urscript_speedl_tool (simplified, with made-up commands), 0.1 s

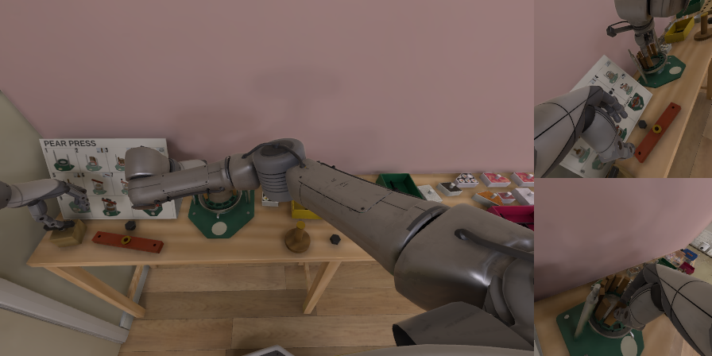R -214 593 505, -2 98 19, 87 -7 49, 0, tips 17 39 134, 17 60 135, 7 48 68, -11 47 60. L -527 541 349, 0 100 0, -48 0 -87, 48, tips 13 -18 134, 24 -83 136, 6 -83 135, -11 -84 131. Base. Head -15 48. Camera 1598, 0 75 67, 100 0 0

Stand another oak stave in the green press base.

right: speedl(in_tool([0.001, -0.007, 0.022, 0.00, 0.00, 0.00]), a=5)
right: rq_move(255)
right: set_thumb([0.000, 0.000, 0.000])
right: set_index([0.000, 0.000, 0.000])
right: set_middle([0.000, 0.000, 0.000])
right: set_ring([0.000, 0.000, 0.000])
left: speedl(in_tool([0.000, 0.000, 0.000, 0.00, 0.00, 0.00]), a=5)
left: rq_move(136)
left: set_thumb([0.000, 0.000, 0.000])
left: set_index([0.000, 0.000, 0.000])
left: set_middle([0.000, 0.000, 0.000])
left: set_ring([0.000, 0.000, 0.000])
set_base([0.000, 0.000, 0.00])
set_head([0.00, 0.00])
